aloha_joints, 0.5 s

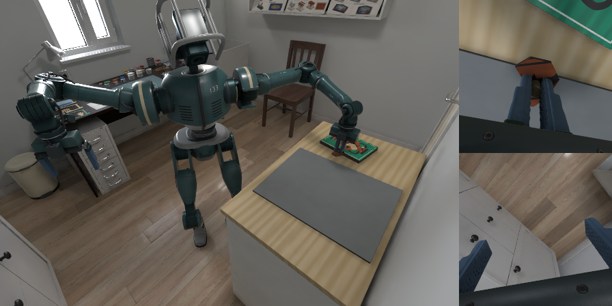R joints 5 111 9 108 -65 96 -160, 347 -433 287, 0 0 -100, 0 100 0, 110. L joints 75 104 -89 96 -87 77 118, 284 593 75, 0 -1 -100, 81 58 -1, 11. Torso joints 343. Base. Camera 978 -73 732, -77 16 -61, 25 97 -5
[1.313, 1.809, -1.552, 1.674, -1.525, 1.340, 2.054, 0.10, 0.079, 1.943, 0.158, 1.877, -1.142, 1.674, -2.798, 1.00, 0.343, 0.000, 0.000, 0.000]

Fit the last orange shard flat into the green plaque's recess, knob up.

[1.319, 1.818, -1.610, 1.268, -1.426, 1.323, 2.438, 0.00, 0.078, 1.943, 0.158, 1.877, -1.143, 1.674, -2.798, 1.00, 0.343, 0.000, 0.000, 0.000]
